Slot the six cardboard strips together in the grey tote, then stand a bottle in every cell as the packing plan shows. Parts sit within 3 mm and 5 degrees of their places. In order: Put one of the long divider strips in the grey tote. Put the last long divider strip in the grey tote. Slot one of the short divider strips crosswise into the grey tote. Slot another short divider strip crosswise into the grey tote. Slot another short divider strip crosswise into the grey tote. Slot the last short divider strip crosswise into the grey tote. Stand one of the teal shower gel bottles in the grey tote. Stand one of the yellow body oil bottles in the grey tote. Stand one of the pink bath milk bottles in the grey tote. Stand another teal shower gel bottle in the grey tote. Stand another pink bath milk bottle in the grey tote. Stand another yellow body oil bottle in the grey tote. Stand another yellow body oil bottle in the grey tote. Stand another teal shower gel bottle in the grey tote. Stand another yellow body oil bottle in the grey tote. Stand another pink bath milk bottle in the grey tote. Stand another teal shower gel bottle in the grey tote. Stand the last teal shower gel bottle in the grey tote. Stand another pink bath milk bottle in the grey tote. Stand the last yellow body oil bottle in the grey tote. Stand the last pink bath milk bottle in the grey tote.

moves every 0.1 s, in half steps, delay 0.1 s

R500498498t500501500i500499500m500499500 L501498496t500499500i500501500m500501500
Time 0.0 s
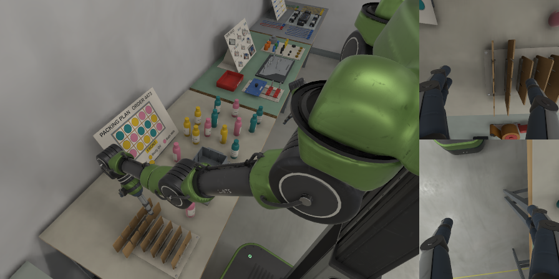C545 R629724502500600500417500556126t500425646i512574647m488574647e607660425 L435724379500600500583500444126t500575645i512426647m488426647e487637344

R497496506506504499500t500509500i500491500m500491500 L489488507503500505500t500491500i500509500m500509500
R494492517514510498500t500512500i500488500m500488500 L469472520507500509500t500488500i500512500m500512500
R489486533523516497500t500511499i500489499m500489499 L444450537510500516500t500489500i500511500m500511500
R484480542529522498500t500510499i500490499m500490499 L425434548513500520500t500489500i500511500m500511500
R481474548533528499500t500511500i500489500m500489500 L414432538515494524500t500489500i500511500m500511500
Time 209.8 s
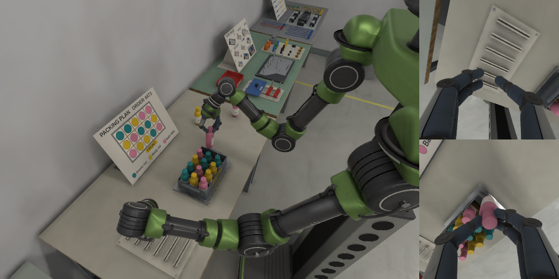C545 R505703465503600501591497541015t500482644i512516645m488513646e590691446 L457712346500600500511500599019t500519645i512483647m488482647e539676328

hold
hold
hold
hold
hold
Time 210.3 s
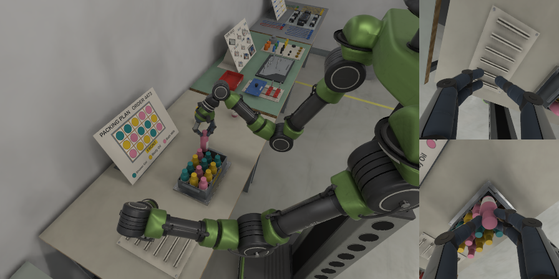C545 R501703461502600501591498541015t500482644i512516645m488513646e587691445 L457712346500600500511500599019t500519645i512483647m488482647e539676328

hold
R502498502
hold
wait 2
R504512499502500500500
R503528496
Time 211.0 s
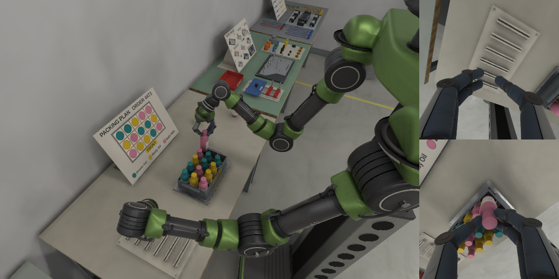C545 R501703461502600501591498541015t500482644i512516645m488513646e587691445 L457712346500600500511500599019t500519645i512483647m488482647e539676328

R505546497
R503556496502500500500
R504572499
R502582498
R504578501
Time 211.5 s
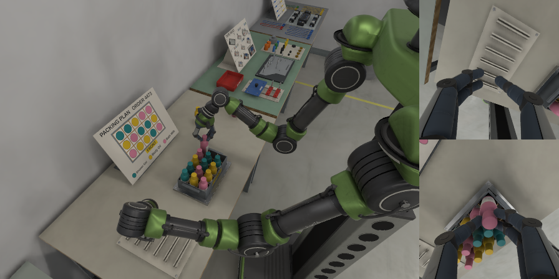C545 R501713461502600502591497541015t500482644i512516645m488512646e591692443 L457712346500600500511500599019t500519645i512483647m488482647e539676328

R502558500
R502532500
hold
hold
hold
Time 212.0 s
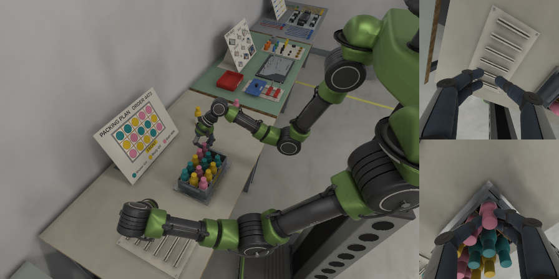C545 R501725461502600503591497541015t500482644i512516645m488512646e595693442 L457712346500600500511500599019t500519645i512483647m488482647e539676328

hold
Rt500506498i500495498m500493497
Rt500499500i500499500m500499500
Rt500498500i500502500m500501500
Rt500498500i500503500m500503500
Rt500497500i500504500m500504500
Rt500495500i500505500m500509500
Rt500497501i500504501m500508500
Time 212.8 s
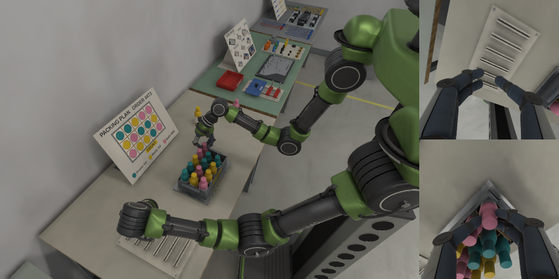C545 R501725461502600503591497541021t500479645i512519646m488515646e595693442 L457712346500600500511500599019t500519645i512483647m488482647e539676328

hold
hold
hold
R502484500t500499500i500501500m500501500
R502460500
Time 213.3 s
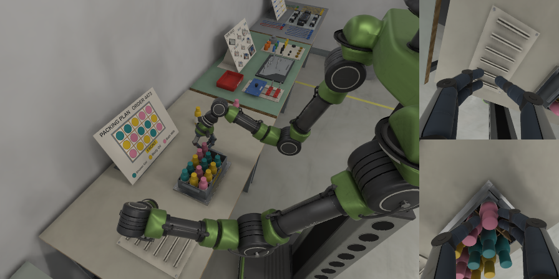C545 R501725461502600503591497541030t500476646i512523646m488523647e595693442 L457712346500600500511500599019t500519645i512483647m488482647e539676328

R501428504t500498500i500502500m500502500
R501402510m500501500
R497408534
R490440569498500500500
R487480603
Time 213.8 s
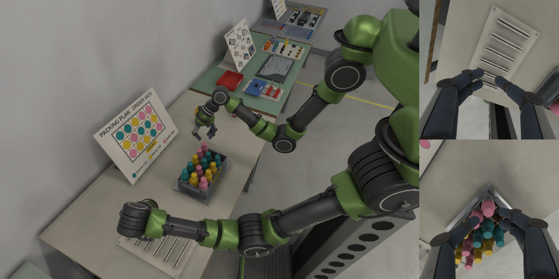C545 R500709464501600503591498541034t500474646i512525647m488525647e590691444 L457712346500600500511500599019t500519645i512483647m488482647e539676328

R485504621
R484512627
R484512627500500502500
R484512625
R484514625500500502500
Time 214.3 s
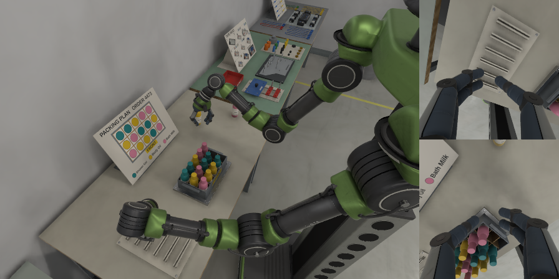C545 R497710490502600501591498541034t500474646i512525647m488525647e582687455 L457712346500600500511500599019t500519645i512483647m488482647e539676328

R485514623
R485514623500500502500
R485514623
R483514623500500502500
R486512613
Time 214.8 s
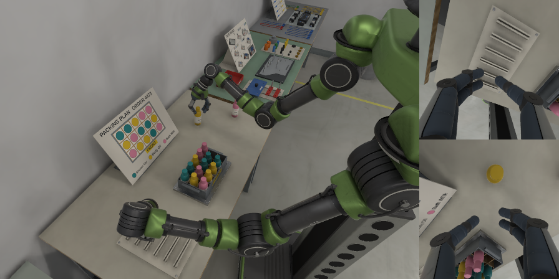C545 R493713517501600500591499541034t500474646i512525647m488525647e574679469 L457712346500600500511500599019t500519645i512483647m488482647e539676328

R489510595
R493506564
R498502532
hold
hold
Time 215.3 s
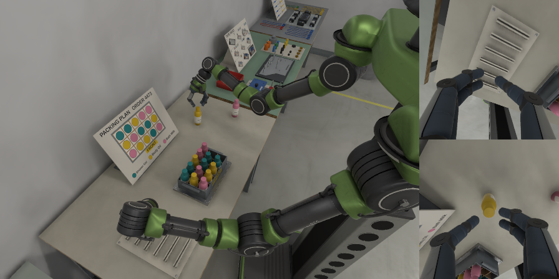C545 R490716534501600500591499541034t500474646i512525647m488525647e568670481 L457712346500600500511500599019t500519645i512483647m488482647e539676328

hold
hold
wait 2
R501496496
hold
hold
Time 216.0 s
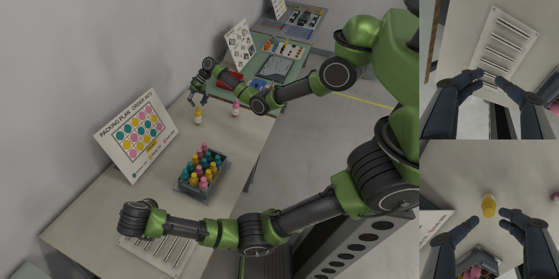C545 R490715534501600500591499541034t500474646i512525647m488525647e568670481 L457712346500600500511500599019t500519645i512483647m488482647e539676328

hold
R500518498t500501500
R498538498500500502500t500505499i500497499m500497499
R498552498t500503500i500497500m500497500
R498550498t500505498i500496499m500496499
R500534498t500500501i500499500m500499500
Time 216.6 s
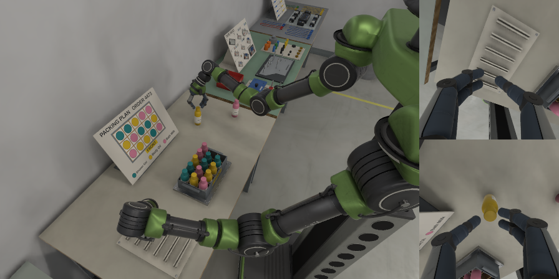C545 R490721533500600500591500541029t500477645i512523646m488523646e568670480 L457712346500600500511500599019t500519645i512483647m488482647e539676328

Rt500499500
Rt500498501i500500501
Rt500504500i500497501m500497501
Ri500496500
Rt500505500i500495500m500496500
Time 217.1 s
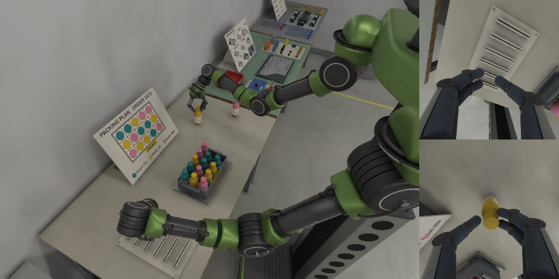C545 R490725533500600500591500541026t500478645i512521647m488521646e569670480 L457712346500600500511500599019t500519645i512483647m488482647e539676328

Rt500505500i500495500m500494500
Rt500505500i500495500
Rt500501500i500499500m500499500
Rt500506498i500495498m500496498
Rt500511495i500490496m500491496
R503494496t500515493i500487495m500488495
R503472492m500489496
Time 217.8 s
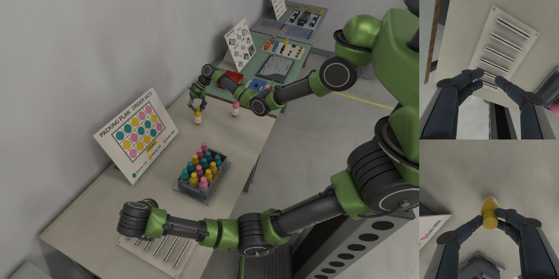C545 R490725533500600500591500541016t500483645i512517647m488516647e569670480 L457712346500600500511500599019t500519645i512483647m488482647e539676328

R507446481t500514494m500489496
R517430454i500487495
R529428423
R541440399
R548454388500500498500
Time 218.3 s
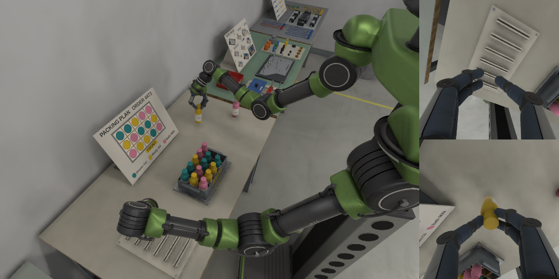C545 R492716527499600500591500541015t500485645i512517647m488516646e571675476 L457712346500600500511500599019t500519645i512483647m488482647e539676328

R551468382
R553472382
R553474382
R553476382498500498500
R553476382
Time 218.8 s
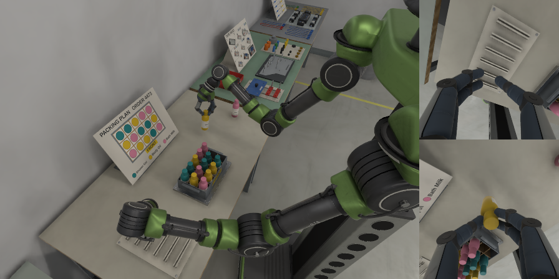C545 R502708503500600501591500541015t500485645i512517647m488516646e582686461 L457712346500600500511500599019t500519645i512483647m488482647e539676328

R553476382
R551476382499500496500
R545478381
R527486379
R507494378
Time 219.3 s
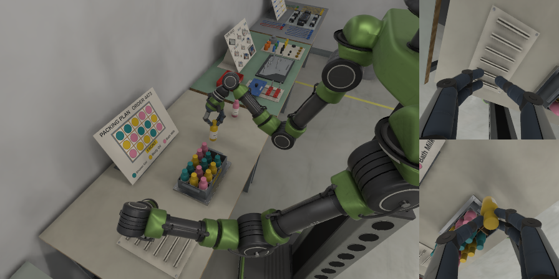C545 R513703477502600501591498541015t500485645i512517647m488516646e593692448 L457712346500600500511500599019t500519645i512483647m488482647e539676328

R491502396500500500500
R481504419
R485504451
hold
hold
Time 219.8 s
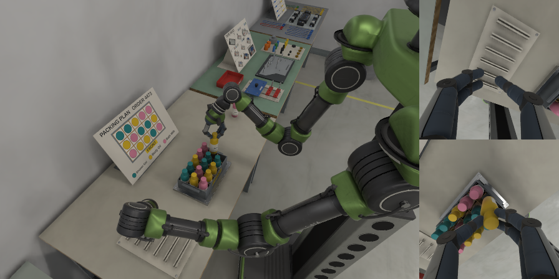C545 R511703456502600501591497541015t500485645i512517647m488516646e596693442 L457712346500600500511500599019t500519645i512483647m488482647e539676328

hold
hold
hold
R502498502
hold
hold
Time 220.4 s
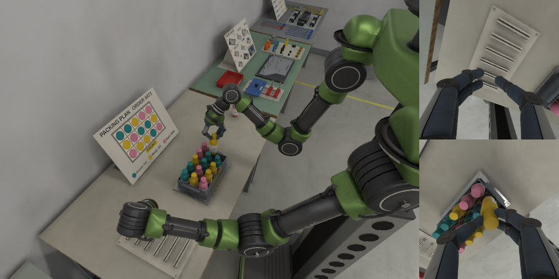C545 R511703456502600501591498541015t500485645i512517647m488516646e596693442 L457712346500600500511500599019t500519645i512483647m488482647e539676328

hold
R502514500
R500530498502500500500
R502546498
R502554498
R502572500
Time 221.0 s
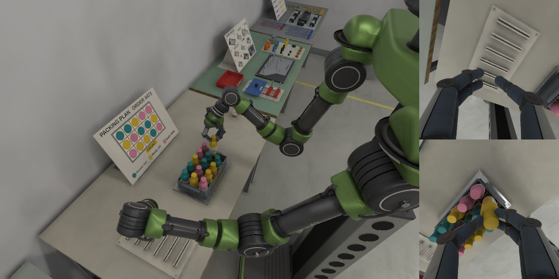C545 R511707456502600501591497541015t500485645i512517647m488516646e598693441 L457712346500600500511500599019t500519645i512483647m488482647e539676328

R502584500
R502578500t500513495i500486495m500488496
R502556500
R502530500
hold
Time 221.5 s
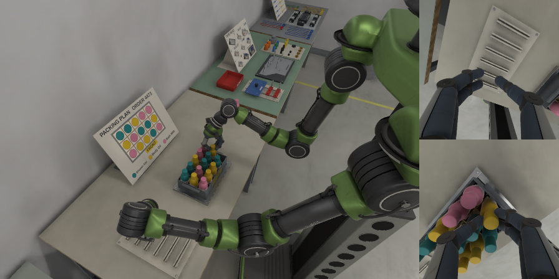C545 R511723456502600502591497541015t500484645i512517647m488516646e605694439 L457712346500600500511500599019t500519645i512483647m488482647e539676328

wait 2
R502502498t500507498i500493498m500494498
Rt500501500i500499500m500499500
Rt500499500i500501500m500502500
Rt500497500i500503500m500503500
Rt500496500i500504500m500504500
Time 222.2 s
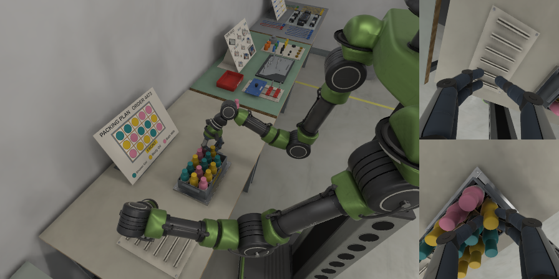C545 R511724456502600502591498541017t500483645i512518647m488517647e605694439 L457712346500600500511500599019t500519645i512483647m488482647e539676328

Rt500494500i500505500m500506500
Rt500495500
Ri500502500
Rm500501500
Rt500499500
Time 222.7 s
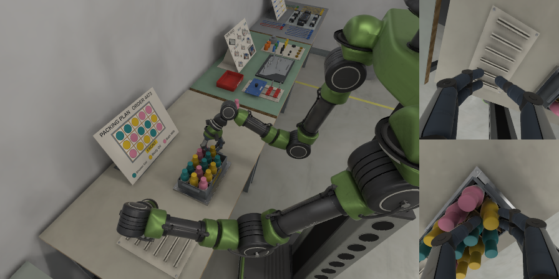C545 R511725456502600502591497541030t500476645i512524647m488523647e605694439 L457712346500600500511500599019t500519645i512483647m488482647e539676328

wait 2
R502482500t500499500m500501500
R502454500
R505420507t500499500i500501499
R509398520t500499500m500501500
R520408547i500501500
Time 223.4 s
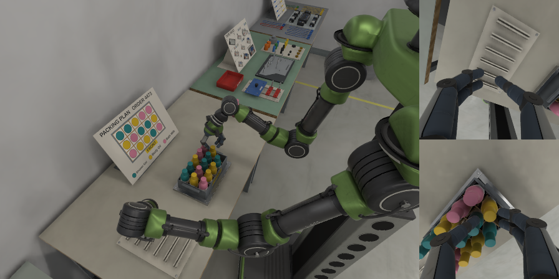C545 R511716456502600502591498541032t500475645i512524646m488524647e603694440 L457712346500600500511500599019t500519645i512483647m488482647e539676328

R533444583
R543482611
R549502626
R550508630
R550510630500500500500
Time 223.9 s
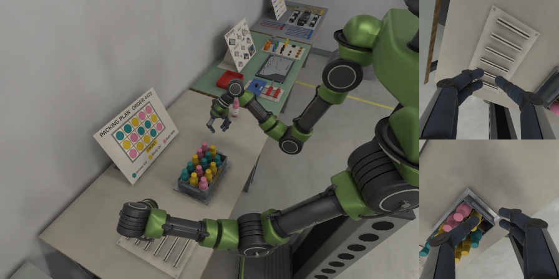C545 R518708476502600501591498541034t500474645i512525647m488525647e599693444 L457712346500600500511500599019t500519645i512483647m488482647e539676328

R550510630
R551512628500500500500
R551510628
R551510628500500500500
R551508628
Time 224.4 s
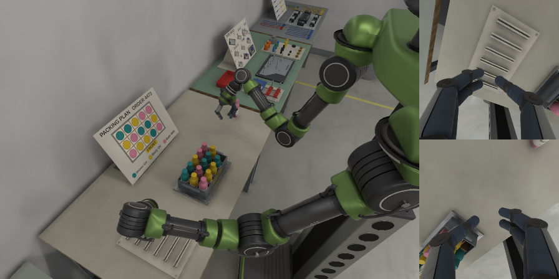C545 R529710505501600501591499541034t500474645i512525647m488525647e598692453 L457712346500600500511500599019t500519645i512483647m488482647e539676328

R551508628
R551510626500500500500
R551510626
R551512626
R549512626502500502500
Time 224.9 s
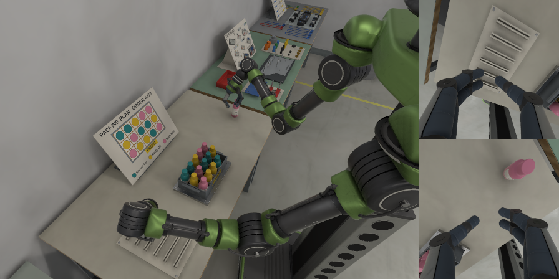C545 R540713533501600500591499541034t500474645i512525647m488525647e596688468 L457712346500600500511500599019t500519645i512483647m488482647e539676328

R546512618
R540510601
R529506569
R515502534
hold
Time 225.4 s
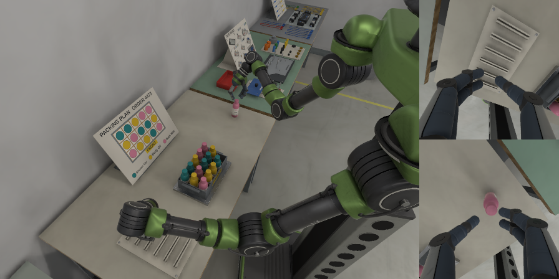C545 R548716555500600500591500541034t500474645i512525647m488525647e595680483 L457712346500600500511500599019t500519645i512483647m488482647e539676328

R502498500
R502498498500500500500
hold
hold
R500516498t500502500i500498500m500498500
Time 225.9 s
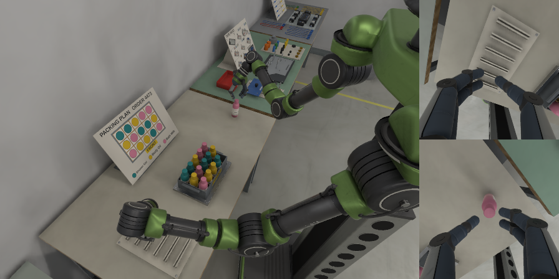C545 R548716556500600500591500541034t500474645i512525647m488525647e595680484 L457712346500600500511500599019t500519645i512483647m488482647e539676328

R501536496t500505499i500495499m500495499
R499550496500502500500t500502500i500498500m500498500
R501548496t500507498i500494498m500494498
R500532498t500502500i500498500m500498500
Rt500499501i500501501m500501501
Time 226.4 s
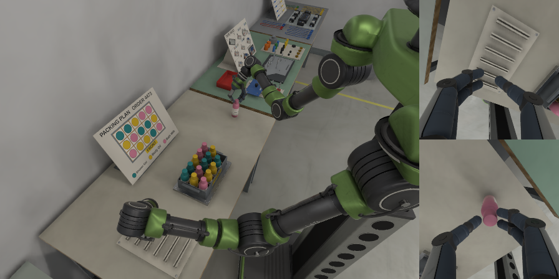C545 R548724556500600500592500540023t500480644i512520646m488520646e596680483 L457712346500600500511500599019t500519645i512483647m488482647e539676328

hold
Rt500502501i500497501m500497501
Rt500505500i500495500m500495500
Rt500505500i500494500m500494500
Rt500505500i500494500m500494500
Rt500501499i500498499m500498499
